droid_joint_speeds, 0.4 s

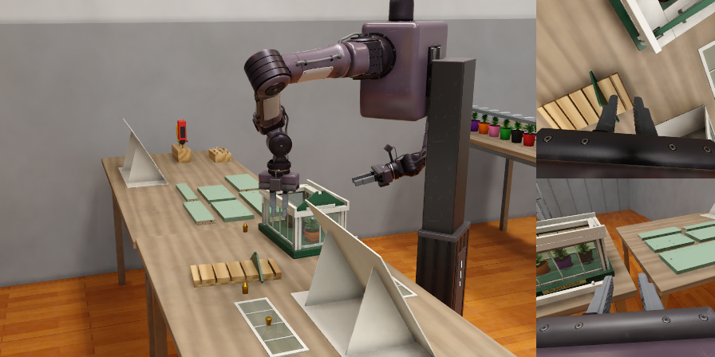R joints 6 69 -99 92 64 23 57, 294 -276 140, 78 56 -26, 59 -81 0, 34. L joints 85 68 -124 124 -57 -22 64, 301 270 171, 0 0 -100, -97 -26 0, 22. Torso joints 923. Base. Camera -582 1760 732, 51 -82 -26, -85 -52 -1

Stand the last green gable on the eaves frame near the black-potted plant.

[0.00, 0.00, 0.00, 0.00, 0.00, 0.00, 0.00, 0.69, -0.25, 0.13, 0.10, -0.39, 0.22, 0.12, 0.21, 0.80, 0.001, 0.000, 0.000, 0.000]
